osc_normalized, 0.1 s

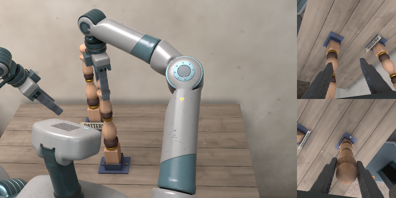R 522 135 361, 0 0 -100, -75 -66 0, 46. L 441 291 331, 41 -29 -87, 59 81 0, 64. Base. Camera -402 -395 1075, 76 30 -58, 33 -94 -5

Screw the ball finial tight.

[0.000, 0.000, 0.000, 0.000, -0.001, -0.334, 0.36, 0.000, 0.000, 0.000, 0.000, 0.000, 0.000, 0.00, 0.000, 0.000, 0.000]
